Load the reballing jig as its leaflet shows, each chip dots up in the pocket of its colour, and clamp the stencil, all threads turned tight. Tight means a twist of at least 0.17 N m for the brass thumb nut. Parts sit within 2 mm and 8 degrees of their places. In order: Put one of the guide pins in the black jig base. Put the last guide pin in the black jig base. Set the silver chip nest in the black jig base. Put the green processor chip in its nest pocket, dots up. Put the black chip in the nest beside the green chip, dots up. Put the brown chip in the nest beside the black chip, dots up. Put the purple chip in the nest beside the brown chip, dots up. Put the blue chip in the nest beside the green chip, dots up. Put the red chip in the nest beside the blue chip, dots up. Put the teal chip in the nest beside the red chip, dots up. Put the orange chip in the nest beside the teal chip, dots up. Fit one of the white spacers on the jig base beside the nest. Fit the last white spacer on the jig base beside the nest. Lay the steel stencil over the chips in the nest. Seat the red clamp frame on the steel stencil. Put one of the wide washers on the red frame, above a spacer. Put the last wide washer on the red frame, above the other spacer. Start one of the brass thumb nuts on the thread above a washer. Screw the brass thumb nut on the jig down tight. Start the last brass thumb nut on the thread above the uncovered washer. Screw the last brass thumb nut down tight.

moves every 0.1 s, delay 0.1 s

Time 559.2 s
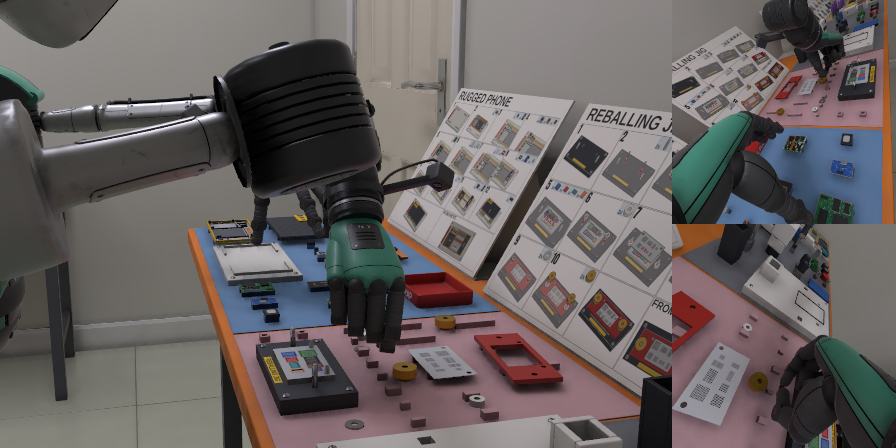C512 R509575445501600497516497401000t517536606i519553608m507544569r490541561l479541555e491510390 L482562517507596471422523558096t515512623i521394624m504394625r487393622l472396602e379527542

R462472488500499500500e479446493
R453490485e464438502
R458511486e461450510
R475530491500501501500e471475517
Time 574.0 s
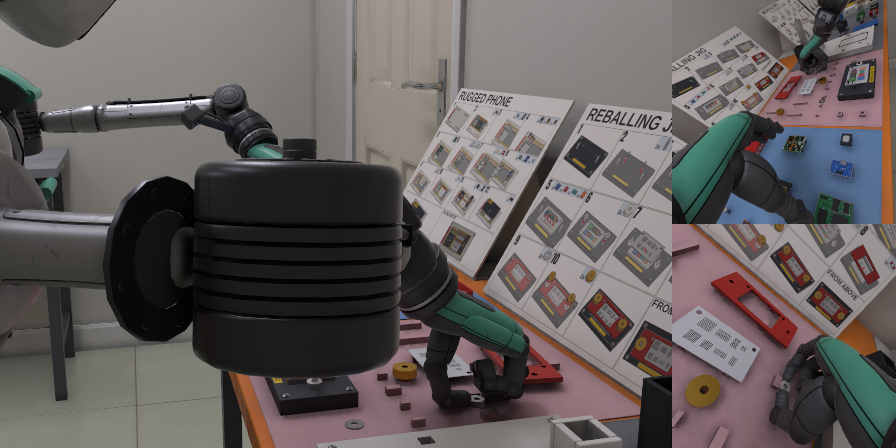C512 R531586430503600501597497525003t518533605i519559607m506543570r490540562l479539556e493524338 L482562517507596471422523558096t515512623i521394624m504394625r487393622l472396602e379527542

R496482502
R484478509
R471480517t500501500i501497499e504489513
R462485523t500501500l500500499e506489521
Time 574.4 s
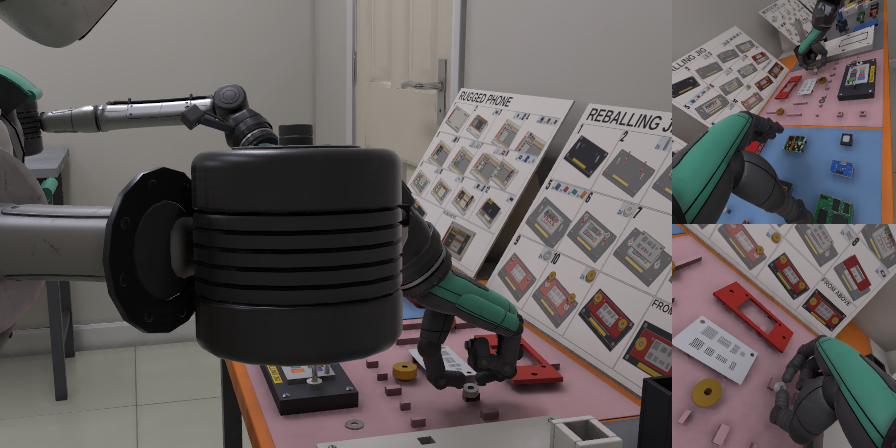C512 R528581432503600501597497525003t518534605i518558607m506544569r491541561l479540555e493522339 L482562517507596471422523558096t515512623i521394624m504394625r487393622l472396602e379527542

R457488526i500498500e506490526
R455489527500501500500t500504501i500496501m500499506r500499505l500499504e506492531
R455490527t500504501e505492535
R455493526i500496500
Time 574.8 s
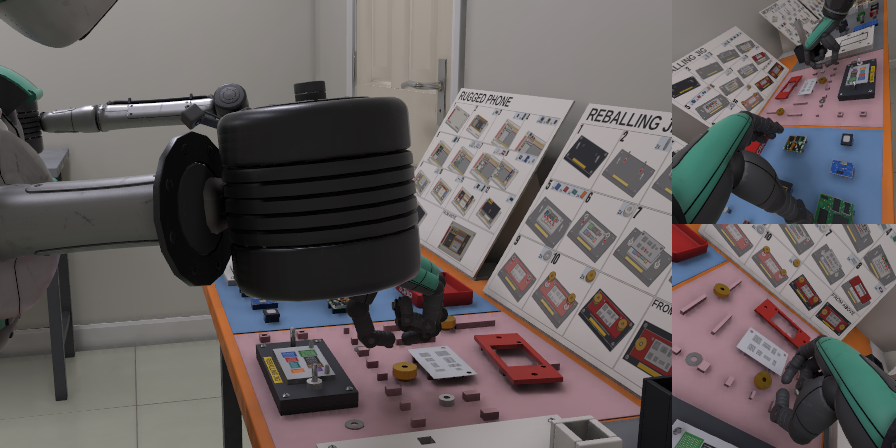C512 R509574444503600501597497525000t518536606i519555608m506543571r491540563l478539557e497517353 L482562517507596471422523558096t515512623i521394624m504394625r487393622l472396602e379527542

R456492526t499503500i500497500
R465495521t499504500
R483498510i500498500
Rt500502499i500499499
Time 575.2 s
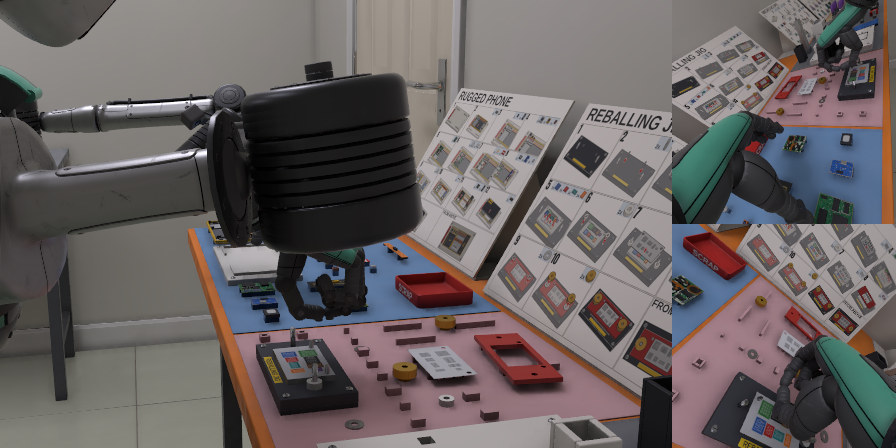C512 R492572453503600501597497525000t517540607i519552608m506543574r491540566l478539559e497516366 L482562517507596471422523558096t515512623i521394624m504394625r487393622l472396602e379527542

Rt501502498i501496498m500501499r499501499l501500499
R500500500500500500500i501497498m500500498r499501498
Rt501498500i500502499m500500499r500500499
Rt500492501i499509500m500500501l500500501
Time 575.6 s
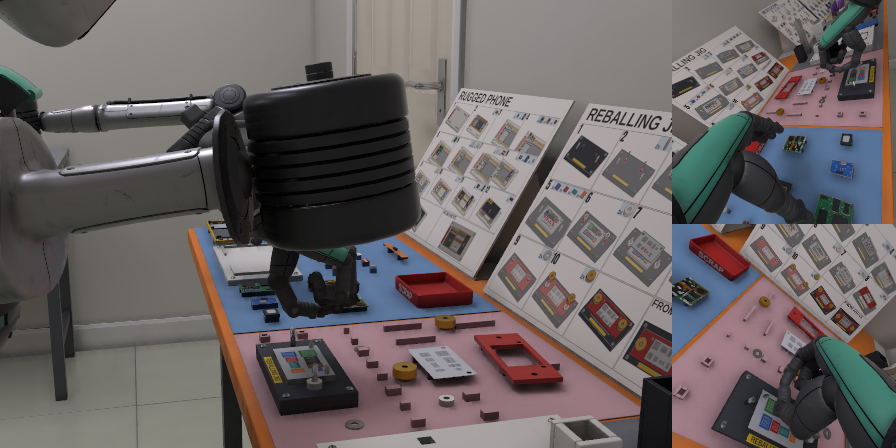C512 R492572453503600501597497524000t518540606i519551608m507543573r490541565l479539558e497516366 L482562517507596471422523558096t515512623i521394624m504394625r487393622l472396602e379527542

Rt500489501i498513500r500500501
Rr500500501
hold
Rt500498499
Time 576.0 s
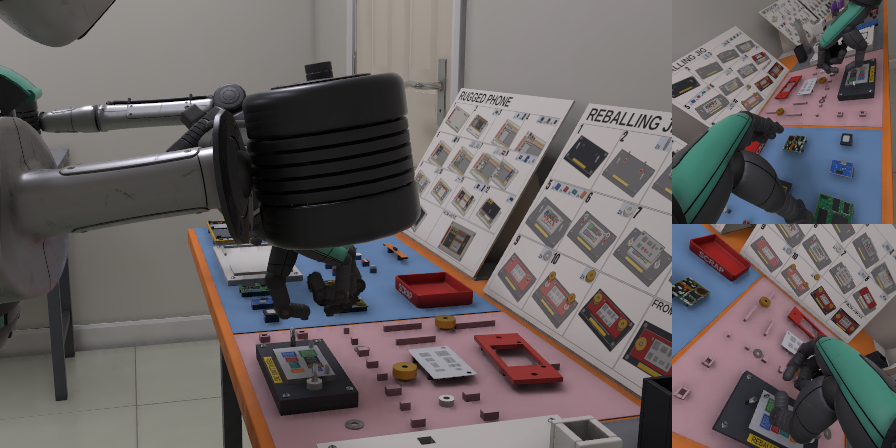C512 R492572453503600501597497524009t518530607i518564608m507544574r490540566l479539559e497516366 L482562517507596471422523558096t515512623i521394624m504394625r487393622l472396602e379527542

hold
R502498498500501500500
R508494493500503500500
R517494487500507500500
